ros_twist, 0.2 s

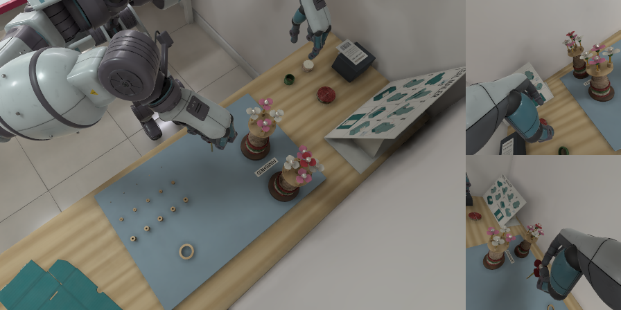R 787 -79 377, 0 -1 -100, 86 51 0, 0, tips 24 43 134, 27 68 135, 9 55 85. L 678 360 293, 0 0 -100, -100 0 0, 36, tips 22 -19 153, 21 -97 155, 9 -54 93. Base. Camera 1005 -210 949, -25 24 -94, 62 79 4

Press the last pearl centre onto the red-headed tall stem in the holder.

right_twist: {linear: {x: -0.003, y: 0.208, z: 0.112}, angular: {x: -0.03, y: -0.02, z: 0.00}}
right_gripper: {position: 0.000}
right_thumb: {thumb_x: 0.000, thumb_y: 0.000, thumb_z: 0.000}
right_index: {index_x: 0.000, index_y: 0.000, index_z: 0.000}
right_middle: {middle_x: 0.000, middle_y: 0.000, middle_z: 0.000}
left_twist: {linear: {x: 0.000, y: 0.000, z: 0.000}, angular: {x: 0.00, y: 0.00, z: 0.00}}
left_gripper: {position: 0.037}
left_thumb: {thumb_x: 0.000, thumb_y: 0.000, thumb_z: 0.000}
left_index: {index_x: 0.000, index_y: 0.000, index_z: 0.000}
left_middle: {middle_x: 0.000, middle_y: 0.000, middle_z: 0.000}
cmd_vel: {linear: {x: 0.000, y: 0.000}, angular: {z: 0.00}}
